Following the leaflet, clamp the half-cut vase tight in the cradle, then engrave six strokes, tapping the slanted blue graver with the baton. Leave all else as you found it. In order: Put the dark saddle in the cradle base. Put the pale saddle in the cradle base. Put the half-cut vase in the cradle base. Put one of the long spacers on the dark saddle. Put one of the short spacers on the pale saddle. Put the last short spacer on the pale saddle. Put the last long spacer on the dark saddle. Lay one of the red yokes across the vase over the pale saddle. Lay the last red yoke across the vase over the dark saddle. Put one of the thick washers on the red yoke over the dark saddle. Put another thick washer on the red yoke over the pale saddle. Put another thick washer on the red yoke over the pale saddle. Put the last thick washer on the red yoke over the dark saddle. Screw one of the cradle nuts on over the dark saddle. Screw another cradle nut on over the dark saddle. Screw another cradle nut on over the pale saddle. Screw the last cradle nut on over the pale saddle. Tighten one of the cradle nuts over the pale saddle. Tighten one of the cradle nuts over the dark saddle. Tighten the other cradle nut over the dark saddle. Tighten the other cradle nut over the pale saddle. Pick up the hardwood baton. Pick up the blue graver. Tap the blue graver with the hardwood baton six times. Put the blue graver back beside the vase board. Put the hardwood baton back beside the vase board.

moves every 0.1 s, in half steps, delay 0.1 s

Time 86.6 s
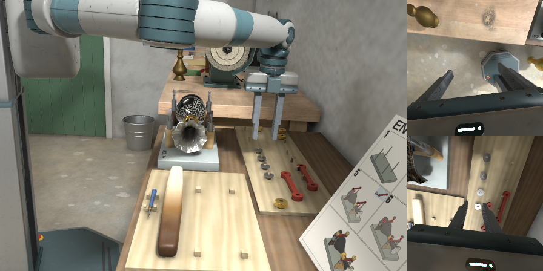C519 R547589482499600500600501503040e481511429 L437546658500600500526500404128e383499720

R563546422
R553540435
R538530454
R525520468
R514510483
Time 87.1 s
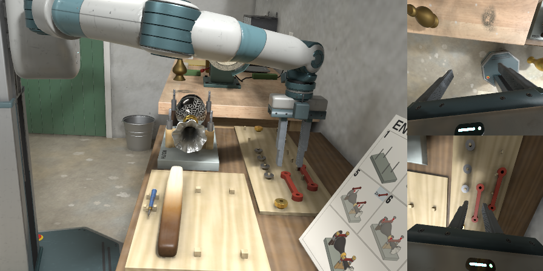C519 R557597469500600500600500503040e483515430 L437546658500600500526500404128e383499720

hold
hold
hold
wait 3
R499496504
hold
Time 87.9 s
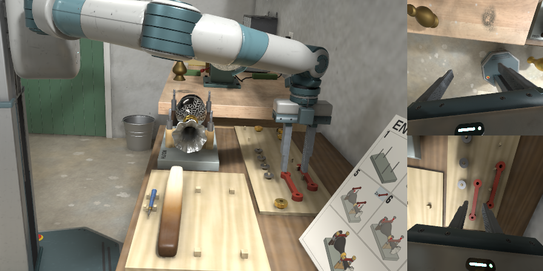C519 R559599468500600500600500503040e483516431 L437546658500600500526500404128e383499720

hold
hold
hold
R496512499500500500497
R496528501
R496542501500500500497
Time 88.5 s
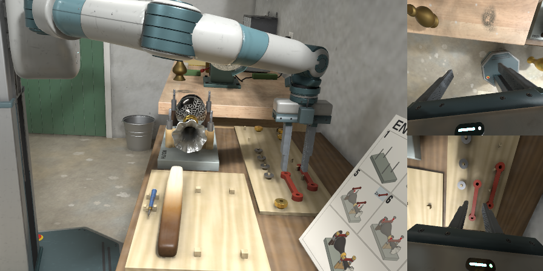C519 R559599468500600500600500503037e483516431 L437546658500600500526500404128e383499720

R496546501500500500497
R496540499500500500497
R498530499500500500497
R498516499500500500497
R498506499500500500497
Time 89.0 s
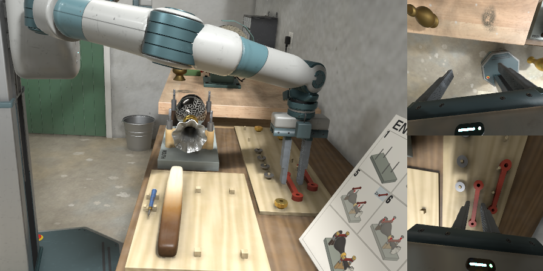C519 R558608468500600500600500503030e484520432 L437546658500600500526500404128e383499720

R498500499500500500497
R498498499500500500497
R498498499500500500497
R498498499500500500497
R498498499500500500497
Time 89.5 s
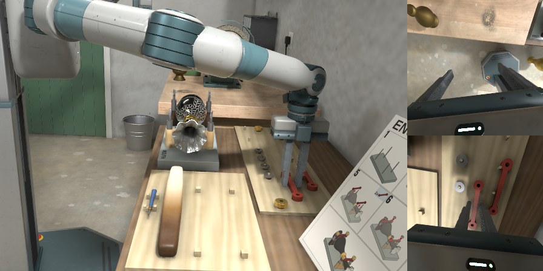C519 R558609468500600500600500503022e484520432 L437546658500600500526500404128e383499720

R497498501500500500497
R497496501501500498497
R497496501501500498497
R498496499500500500497
R498498499500500500497
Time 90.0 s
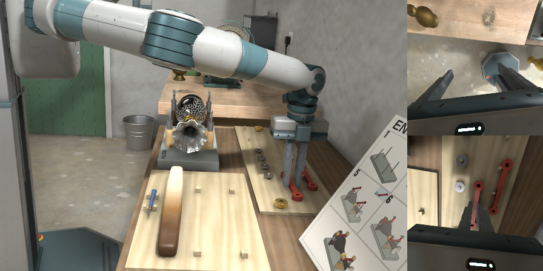C519 R558609468500600500600500503015e484520432 L437546658500600500526500404128e383499720

R498498499500500500497
R498498499500500500497
R498498499
hold
R498498499500500500497
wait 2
R497478501
R497456501500498500500
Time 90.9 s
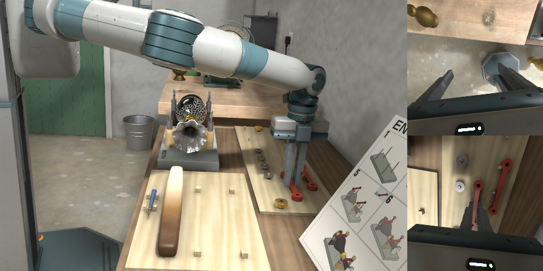C519 R558609468500600500600500503012e484520432 L437546658500600500526500404128e383499720

R489432507500492500500
R479420514500482500500
R464416526500472500500
R453418533500462500500e485464480
R446422537500456500500
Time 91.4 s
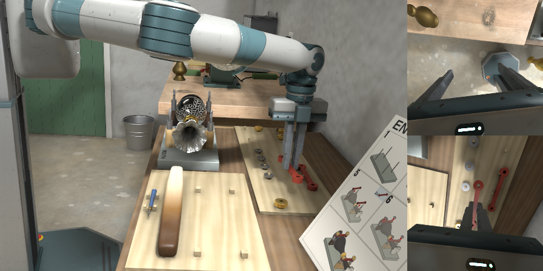C519 R555594471500600500599500515012e481513428 L437546658500600500526500404128e383499720

R445424539500454500500
R444426536499454502500
R445426539499454502500
R445428541499454502500
R440436541499456502500
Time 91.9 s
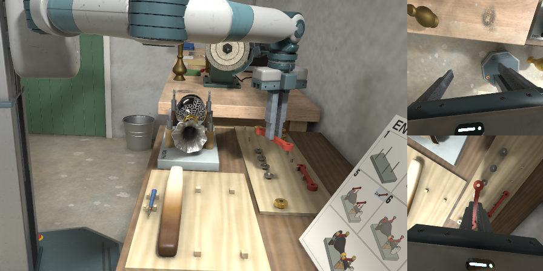C519 R543578479501600500588500547012e477507424 L437546658500600500526500404128e383498720

R435448544499456502500
R432460547501454503500
R428474552502454501500
R423486555502454501500e498490499
R418494557500454500500
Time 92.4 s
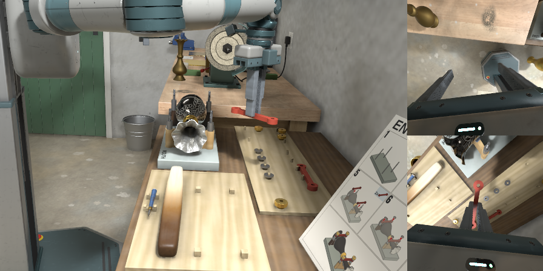C519 R529569490501600500567500574012e476505423 L437546658500600500526500404128e383498720

R417498559499454502500
R417498559499454502500
R418500557501454503500
R418498557501456503500
R418498557501456503500
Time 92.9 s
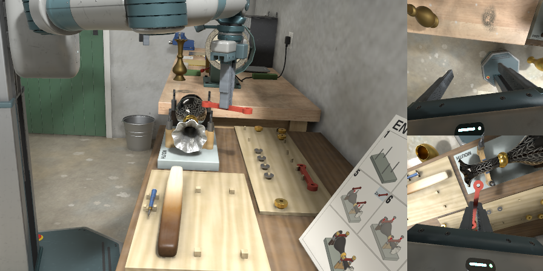C519 R512569502501600500538500593012e478504425 L437546658500600500526500404128e383498720

R418498557500454500500e524488529
R418500557500454500500
R424504553500458500500
R434508546501464503500
R457516530501476503500
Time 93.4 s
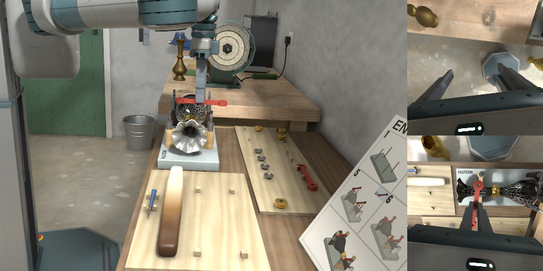C519 R496569515501600499506500600012e483502431 L437546658500600500526500404128e383499720

R476522515
R488518504
hold
R498502499
hold
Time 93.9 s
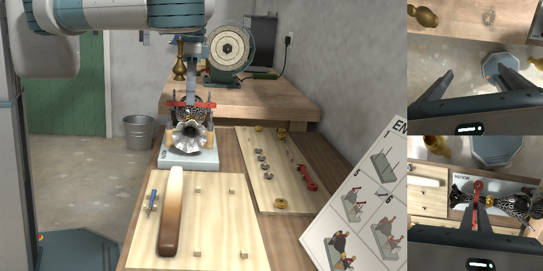C519 R491573518500600500498500600012e485504433 L437546658500600500526500404128e383499720

hold
hold
hold
R499500497
hold
hold
R499498497
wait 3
R496504499
R496510499
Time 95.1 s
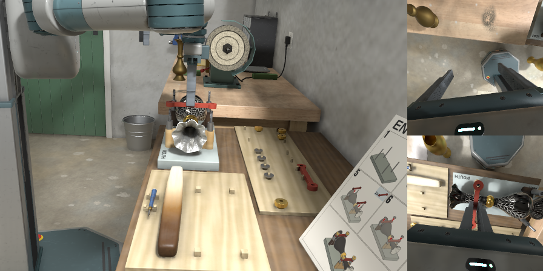C519 R491573517500600500498500600012e484504433 L437546658500600500526500404128e383499720

R496514499
R498512499
R498512499
R498516499
R498528499
